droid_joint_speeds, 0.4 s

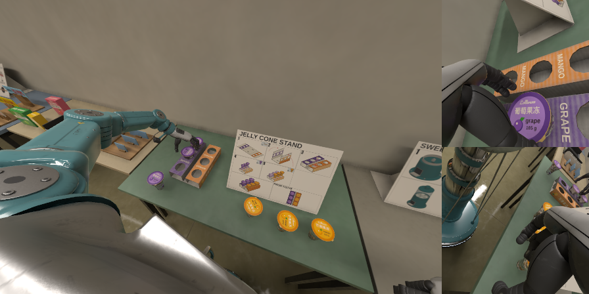R joints 27 77 -31 118 102 -76 -66, 320 -323 234, 2 -14 -99, -12 98 -14, 42, tips 15 8 118, 15 86 118, 6 44 74. L joints 63 63 -88 52 139 -49 -86, 473 492 110, 0 0 -100, -68 74 0, 92, tips 15 6 124, 21 -101 125, 4 -100 125. Torso joints 401. Base. Head 33 45. Camera 108 44 679, 59 38 -71, 54 -84 0

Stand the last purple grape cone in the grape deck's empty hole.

[0.00, 0.00, 0.00, 0.00, 0.00, 0.00, 0.00, 0.56, 0.000, 0.000, 0.000, 0.000, 0.000, 0.000, 0.000, 0.000, 0.000, -0.15, 0.70, 0.02, 0.94, -0.05, 0.26, 0.11, 0.04, 0.000, 0.000, 0.000, 0.000, 0.000, 0.000, 0.000, 0.000, 0.000, 0.000, 0.000, 0.000, 0.000, 0.00, 0.00]
